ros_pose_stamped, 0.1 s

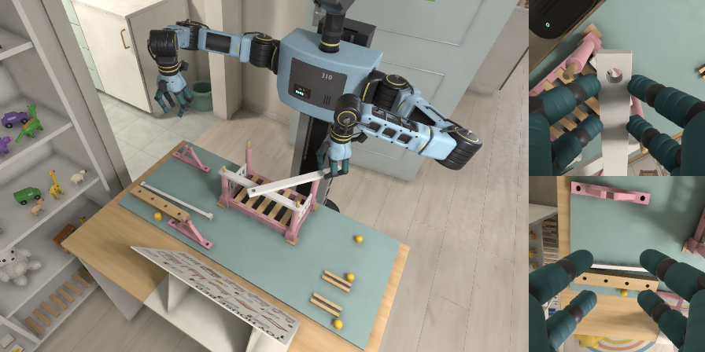R 423 -355 319, 0 0 -100, -15 99 0, 34, tips 19 -25 131, 19 25 131, -19 25 131, -19 -25 131. L 355 174 265, 1 0 -100, 64 77 0, 17, tips 18 15 129, 19 -19 131, -19 -18 130, -19 15 129. Base. Camera 1044 308 961, -60 -31 -74, -50 86 5
right_pose: {position: {x: 0.4228, y: -0.3549, z: 0.3189}, orientation: {x: -0.074, y: 0.997, z: -0.001, w: 0.000}}
right_gripper: {position: 0.0338}
right_thumb: {thumb_x: 0.0186, thumb_y: -0.0251, thumb_z: 0.1313}
right_index: {index_x: 0.0186, index_y: 0.0248, index_z: 0.1312}
right_middle: {middle_x: -0.0186, middle_y: 0.0250, middle_z: 0.1309}
right_ring: {ring_x: -0.0186, ring_y: -0.0249, ring_z: 0.1309}
left_pose: {position: {x: 0.3554, y: 0.1741, z: 0.2654}, orientation: {x: 0.339, y: 0.941, z: -0.001, w: 0.004}}
left_gripper: {position: 0.0170}
left_thumb: {thumb_x: 0.0184, thumb_y: 0.0146, thumb_z: 0.1293}
left_index: {index_x: 0.0186, index_y: -0.0187, index_z: 0.1306}
left_middle: {middle_x: -0.0186, middle_y: -0.0184, middle_z: 0.1304}
left_ring: {ring_x: -0.0186, ring_y: 0.0151, ring_z: 0.1295}
base: {forward: 0.0000, left: 0.0000, turn_left: 0.000}

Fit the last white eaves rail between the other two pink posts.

right_pose: {position: {x: 0.4226, y: -0.3548, z: 0.3190}, orientation: {x: -0.074, y: 0.997, z: -0.001, w: 0.001}}
right_thumb: {thumb_x: 0.0186, thumb_y: -0.0255, thumb_z: 0.1318}
right_index: {index_x: 0.0186, index_y: 0.0246, index_z: 0.1314}
right_middle: {middle_x: -0.0186, middle_y: 0.0251, middle_z: 0.1315}
right_ring: {ring_x: -0.0186, ring_y: -0.0250, ring_z: 0.1315}
left_pose: {position: {x: 0.3504, y: 0.1425, z: 0.2745}, orientation: {x: 0.523, y: 0.852, z: -0.005, w: 0.007}}
left_gripper: {position: 0.0025}
left_thumb: {thumb_x: 0.0184, thumb_y: -0.0079, thumb_z: 0.1178}
left_index: {index_x: 0.0186, index_y: 0.0193, index_z: 0.1076}
left_middle: {middle_x: -0.0186, middle_y: 0.0161, middle_z: 0.1099}
left_ring: {ring_x: -0.0186, ring_y: -0.0173, ring_z: 0.1100}
